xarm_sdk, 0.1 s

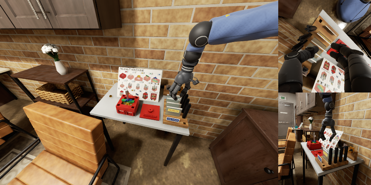R 634 -229 196, 1 2 -100, -46 89 1, 36, tips 0 -30 176, 15 28 178, -15 28 178. Base. Head 4 37. Camera 136 -7 586, 80 6 -60, 7 -100 -1
arm.set_servo_cartesian([634.1, -229.1, 196.0, 179.4, 1.1, -152.8])
arm.set_gripper_position(200)
arm.move_thumb(0.0, -30.2, 176.4)
arm.move_index(15.2, 28.4, 178.0)
arm.move_middle(-15.2, 28.0, 177.9)
base.move(0.0, 0.0, 0.0)
head.move(4.0, 37.1)

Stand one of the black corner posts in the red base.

arm.set_servo_cartesian([623.3, -273.9, 189.1, 180.0, 0.8, -148.8])
arm.set_gripper_position(202)
arm.move_thumb(0.0, -30.3, 175.9)
arm.move_index(15.2, 28.5, 178.0)
arm.move_middle(-15.2, 28.2, 177.9)
base.move(-0.1, 0.0, 0.0)
